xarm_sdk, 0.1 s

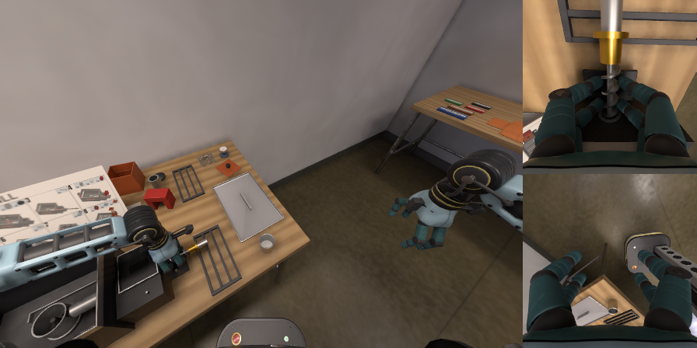R 353 -389 219, 0 0 -100, -99 12 0, 74, tips 19 -45 131, 19 45 131, -19 45 131, -19 -45 131. L 329 280 63, -1 1 -100, -86 -51 0, 17, tips 18 17 131, 19 -16 131, -19 -17 131, -19 17 131. Base. Head 0 47. Camera 132 0 670, 68 0 -73, 0 -100 0
right.set_servo_cartesian([353.1, -388.5, 219.2, 180.0, 0.2, -97.1])
right.set_gripper_position(566)
right.move_thumb(18.7, -45.3, 131.2)
right.move_index(18.6, 45.3, 131.0)
right.move_middle(-18.6, 44.8, 130.8)
right.move_ring(-18.6, -44.8, 131.2)
left.set_servo_cartesian([328.8, 279.9, 63.0, 179.9, 0.5, -59.0])
left.set_gripper_position(133)
left.move_thumb(18.5, 17.3, 130.6)
left.move_index(18.6, -16.3, 130.7)
left.move_middle(-18.6, -16.5, 131.2)
left.move_ring(-18.6, 17.2, 131.0)
base.move(0.0, 0.0, 0.0)
head.move(0.0, 47.0)

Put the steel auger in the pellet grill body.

right.set_servo_cartesian([352.9, -388.7, 219.2, 180.0, 0.2, -97.1])
right.set_gripper_position(565)
right.move_thumb(18.7, -45.1, 131.2)
right.move_index(18.6, 45.1, 131.0)
right.move_middle(-18.6, 45.1, 130.8)
right.move_ring(-18.6, -45.0, 131.2)
left.set_servo_cartesian([328.8, 279.7, 63.6, 179.9, 0.7, -59.0])
left.set_gripper_position(83)
left.move_thumb(18.5, 17.3, 131.6)
left.move_index(18.6, -17.3, 130.8)
left.move_middle(-18.6, -15.5, 131.2)
left.move_ring(-18.6, 17.2, 130.0)
base.move(0.0, 0.1, 0.0)
